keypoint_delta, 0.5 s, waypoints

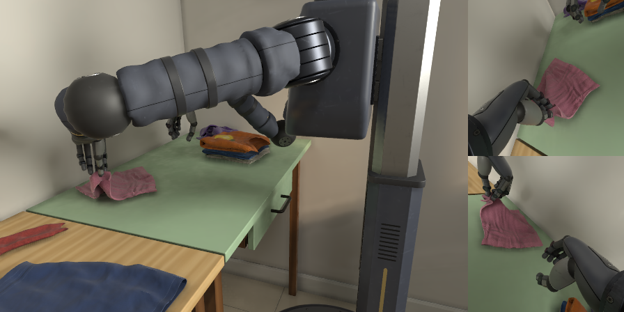R -180 271 1052, -13 99 3, -96 -13 24, 33, tips 15 23 124, 21 71 125, 4 71 125, -13 72 122, -28 74 109. L -370 305 854, 0 100 0, 23 0 -97, 1, tips 14 -38 125, 21 -54 126, 4 -55 126, -13 -47 122, -28 -49 110. Base. Camera 1201, -1 31 95, 100 4 0

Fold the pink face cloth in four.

R458526435504500497496499499t500499500i500500500m500501500r500500500l500500500 L489506489500500504502500495t508455473i498526486m501513493r500500500l500499500 B500500500
